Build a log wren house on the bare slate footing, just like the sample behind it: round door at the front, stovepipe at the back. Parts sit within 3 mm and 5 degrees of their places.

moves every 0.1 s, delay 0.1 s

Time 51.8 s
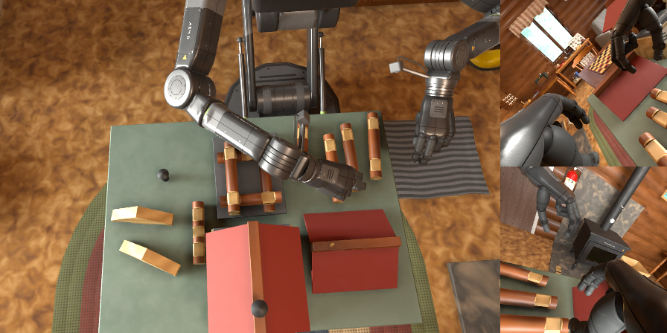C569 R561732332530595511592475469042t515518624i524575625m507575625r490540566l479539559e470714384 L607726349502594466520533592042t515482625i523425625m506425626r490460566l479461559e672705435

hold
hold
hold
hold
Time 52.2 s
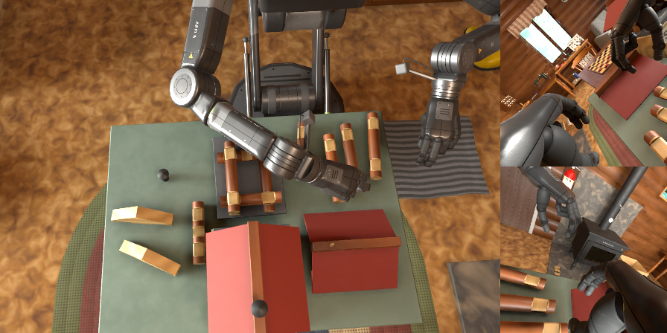C569 R563732332530595510591475468042t515518624i524575625m507575625r490540566l479539559e473714385 L608725348502594466521533592042t515482625i523425625m506425626r490460566l479461559e675705433

hold
hold
hold
hold
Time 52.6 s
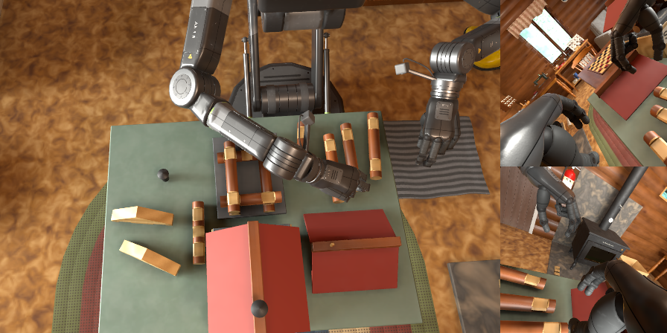C569 R563732332530595510591475468042t515518624i524575625m507575625r490540566l479539559e473714385 L609726348502594466521533592042t515482625i523425625m506425626r490460566l479461559e675705434

R495492500499502500500 L496500502500503499500
R492485500498505501500 L493503504500507499500
R489477499497507501500 L490505506499512499500
R486473499497509501500 L487507507499515498500
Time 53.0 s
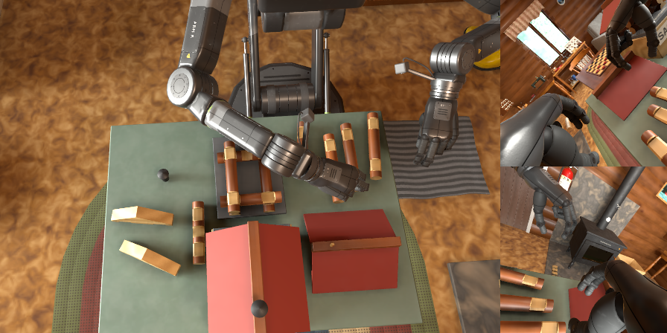C569 R561729331530595508590475465042t515518624i524575625m507575625r490540566l479539559e471713385 L607726349501594466525533591042t515482625i523425625m506425626r490460566l479461559e675705434

R483467497496511501500 L485508507500517498500
R481464497496512502500 L484508507500518498500
R481463497496512502500 L484508507499518498500
R481462497495512502500 L484509508499518498500
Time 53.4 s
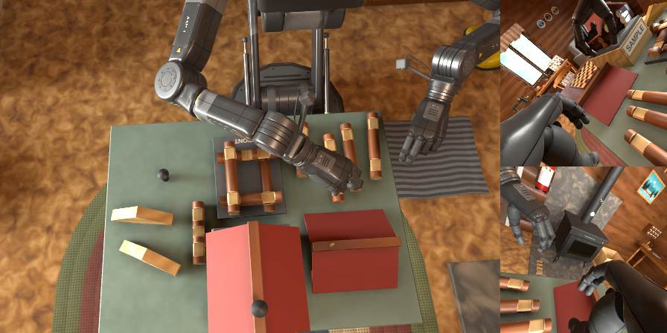C569 R555716330528596499585474453042t515518624i524575625m507575625r490540566l479539559e464707385 L601730351495594466547532582042t515482625i523425625m506425626r490460566l479461559e676704436

R481461497495512502500 L485509508500518498500
R481461497495512502500 L485508508500518498500
R481462497496512502500 L484508507500518498500
R481462497496512502500 L484508507499518498500
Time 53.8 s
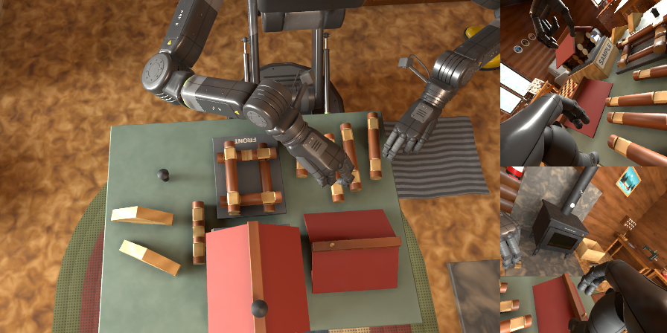C569 R547700328524596487576473441042t515518624i524575625m507575625r490540566l479539559e459699384 L595734354489594467568531567042t515482625i523425625m506425626r490460566l479461559e676703436

R481462497495513502500 L484508507499518498500
R481462497495513502500 L484508507500518498500
R482463497496512502500e496475498 L484508507500518498500
R483464497496511502500e498475498 L485509507500518498500
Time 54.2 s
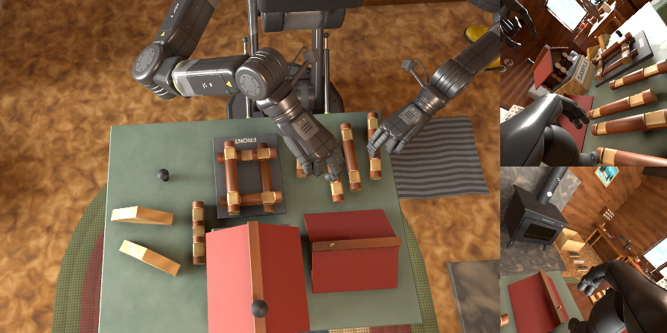C569 R539685326518596477564471429042t515518624i524575625m507575625r490540566l479539559e457690383 L588738357484594470584529546042t515482625i523425625m506425626r490460566l479461559e675703433

R484467498496511502500e498478499 L484509508499519498500
R486472498496509501500 L484509508499518497500
R489478499497507501500 L485509507499517498500
R492484499498505501500 L487509506500515498500
